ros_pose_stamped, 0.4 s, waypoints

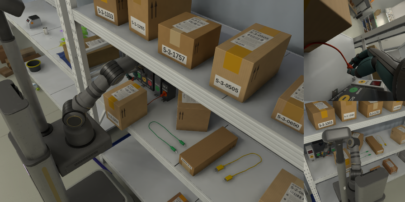R 492 140 108, 21 18 -96, -63 78 0, 8, tips 13 27 105, 20 48 106, 5 48 106. Base. Camera -235 -887 1029, 49 57 -66, 76 -65 0
pose: {position: {x: 0.4919, y: 0.1405, z: 0.1076}, orientation: {x: -0.328, y: 0.934, z: 0.048, w: 0.131}}
gripper: {position: 0.0079}
thumb: {thumb_x: 0.0126, thumb_y: 0.0273, thumb_z: 0.1045}
index: {index_x: 0.0200, index_y: 0.0480, index_z: 0.1058}
middle: {middle_x: 0.0054, middle_y: 0.0475, middle_z: 0.1056}
base: {forward: 0.0000, left: 0.0000, turn_left: 0.000}

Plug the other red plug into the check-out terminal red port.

pose: {position: {x: 0.5337, y: 0.1110, z: 0.1006}, orientation: {x: -0.102, y: 0.985, z: 0.016, w: 0.137}}
gripper: {position: 0.0000}
thumb: {thumb_x: 0.0137, thumb_y: 0.0418, thumb_z: 0.1000}
index: {index_x: 0.0187, index_y: 0.0413, index_z: 0.1035}
middle: {middle_x: 0.0050, middle_y: 0.0405, middle_z: 0.1025}
